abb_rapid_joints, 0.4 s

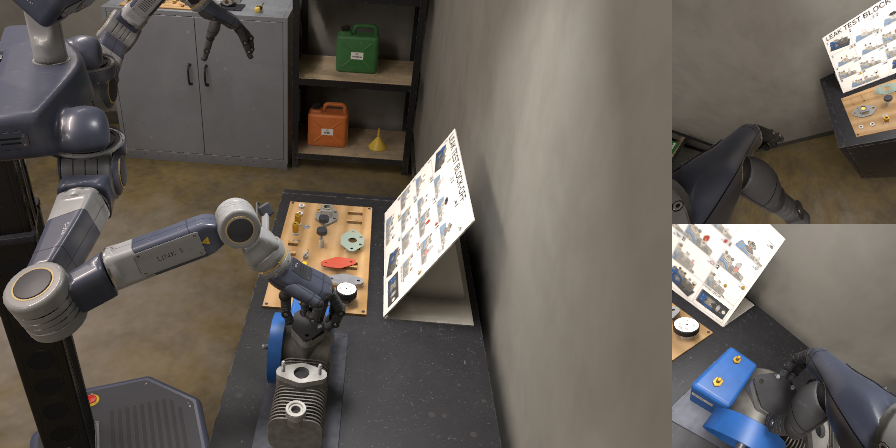R joints 101 79 -78 104 68 -69 23, 409 -501 143, 2 0 -100, 93 -37 1, 54, tips 16 11 124, 23 80 125, 6 80 125, -10 42 58, -21 41 53. L joints 71 101 -42 103 91 -103 34, 422 298 359, 0 0 -100, -100 0 0, 96, tips 15 12 123, 21 -106 124, 4 -106 125, -13 -107 122, -28 -104 102. Torso joints 619. Base. Camera 155 -1294 887, 29 79 -55, 95 -32 4
T_ROB_R: MoveAbsJ [101.4,79.4,-77.6,103.9,68.5,-69.1,23.0], vmax, fine, tool0;
T_ROB_R: g_MoveTo 53.6;
T_ROB_R: Set_thumb [15.6,11.4,124.5];
T_ROB_R: Set_index [23.2,80.1,125.5];
T_ROB_R: Set_middle [6.2,79.9,125.3];
T_ROB_R: Set_ring [-10.3,41.8,58.0];
T_ROB_R: Set_little [-21.4,41.2,52.9];
T_ROB_L: MoveAbsJ [70.9,101.2,-42.4,102.8,90.7,-103.1,34.5], vmax, fine, tool0;
T_ROB_L: g_MoveTo 96.0;
T_ROB_L: Set_thumb [15.1,12.0,123.1];
T_ROB_L: Set_index [21.1,-105.7,124.2];
T_ROB_L: Set_middle [4.0,-106.2,125.3];
T_ROB_L: Set_ring [-12.5,-106.9,121.5];
T_ROB_L: Set_little [-28.1,-104.4,102.2];
Set_torso [619.0];
Set_base [0.0,0.0,0.0];

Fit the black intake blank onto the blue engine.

T_ROB_R: MoveAbsJ [101.4,78.8,-78.1,103.8,67.8,-68.7,23.0], vmax, fine, tool0;
T_ROB_R: g_MoveTo 38.5;
T_ROB_R: Set_thumb [16.0,18.5,124.3];
T_ROB_R: Set_index [23.5,77.7,125.5];
T_ROB_R: Set_middle [6.2,76.8,125.2];
T_ROB_R: Set_ring [-9.7,41.3,58.5];
T_ROB_R: Set_little [-20.9,41.1,52.9];
T_ROB_L: MoveAbsJ [70.9,101.2,-42.5,102.8,90.7,-103.1,34.5], vmax, fine, tool0;
Set_base [0.0,0.2,0.0];
